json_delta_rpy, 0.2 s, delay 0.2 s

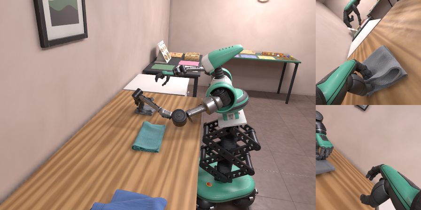R 572 -199 954, 51 17 -84, 80 26 53, 50, tips 15 14 124, 23 79 125, 7 79 125, -10 40 66, -22 39 60. L 656 106 824, 17 -16 -97, 0 99 -17, 12, tips 15 -30 126, 24 -57 125, 6 -57 126, -10 -40 66, -22 -39 60. Base. Camera 215 1651 1540, 18 -90 -39, -98 -21 3

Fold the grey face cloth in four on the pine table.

{"left": {"position": {"x": 0.2, "y": -0.4, "z": 1.0}, "grip": 0.00, "thumb": {"thumb_x": 1.2, "thumb_y": -16.4, "thumb_z": -4.8}, "index": {"index_x": -1.2, "index_y": 6.8, "index_z": -1.3}, "middle": {"middle_x": -0.8, "middle_y": 2.1, "middle_z": -2.8}, "ring": {"ring_x": 0.1, "ring_y": 0.0, "ring_z": -3.0}, "little": {"little_x": -0.2, "little_y": 0.0, "little_z": -3.1}}}
